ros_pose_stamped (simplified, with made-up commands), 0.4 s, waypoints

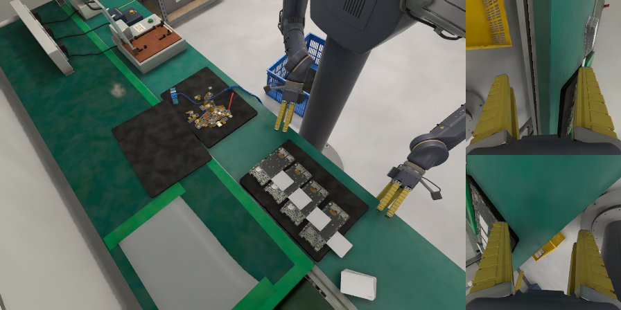R 253 17 740, 49 37 -79, -63 -47 -62, 110. L 192 456 727, 80 23 -56, 54 15 83, 110. Camera 696 434 1608, -22 -43 -88, -84 54 -6
right_pose: {position: {x: 0.2530, y: 0.0169, z: 0.7403}, orientation: {x: -0.846, y: 0.423, z: -0.146, w: 0.291}}
right_gripper: {position: 0.1101}
left_pose: {position: {x: 0.1921, y: 0.4556, z: 0.7270}, orientation: {x: 0.532, y: 0.705, z: 0.374, w: 0.282}}
left_gripper: {position: 0.1101}

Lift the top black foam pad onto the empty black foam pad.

right_pose: {position: {x: 0.2695, y: 0.0232, z: 0.7151}, orientation: {x: -0.846, y: 0.423, z: -0.146, w: 0.291}}
left_pose: {position: {x: 0.2121, y: 0.4562, z: 0.7014}, orientation: {x: 0.532, y: 0.705, z: 0.374, w: 0.282}}
